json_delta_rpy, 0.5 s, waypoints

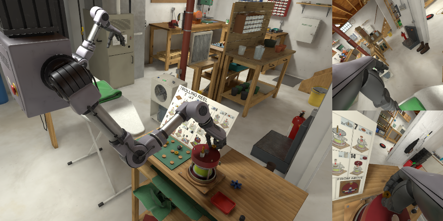R 554 -468 158, 1 1 -100, 70 -71 0, 15, tips 14 33 123, 22 62 124, 5 63 125, -11 40 61, -27 38 56. L 592 425 415, 0 0 -100, -100 0 0, 96, tips 15 12 123, 26 -105 124, 5 -106 125, -16 -106 122, -40 -102 103. Base. Camera -188 -869 805, 61 61 -51, 73 -68 7

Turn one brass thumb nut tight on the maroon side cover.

{"right": {"position": {"x": 0.7, "y": -0.6, "z": 0.3}, "rotation": {"roll": -0.1, "pitch": 0.6, "yaw": -20.9}, "grip": 0.00, "thumb": {"thumb_x": 4.2, "thumb_y": 26.1, "thumb_z": -11.0}, "index": {"index_x": -1.1, "index_y": -7.7, "index_z": -2.6}, "middle": {"middle_x": 0.0, "middle_y": -15.7, "middle_z": -7.2}, "ring": {"ring_x": 0.0, "ring_y": 0.5, "ring_z": -3.4}, "little": {"little_x": 0.0, "little_y": 1.0, "little_z": -3.3}}, "left": {"position": {"x": 0.3, "y": 0.0, "z": -0.1}, "thumb": {"thumb_x": 0.0, "thumb_y": -0.1, "thumb_z": 0.0}}, "base": {"forward": 0.2, "left": -0.2, "turn_left": 0.0}}
